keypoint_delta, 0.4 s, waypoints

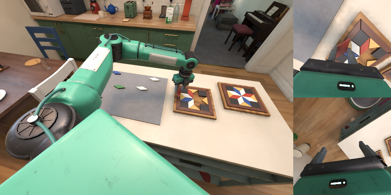R 610 270 -38, 0 100 0, -79 0 61, 110. L 207 499 488, -1 100 1, 97 1 23, 33. Base. Head 38 49. Camera 579, 0 76 65, 100 0 0

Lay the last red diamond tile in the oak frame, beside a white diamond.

R500500499501501501501501501 L577506453488500504512500494 B500500500 E500500
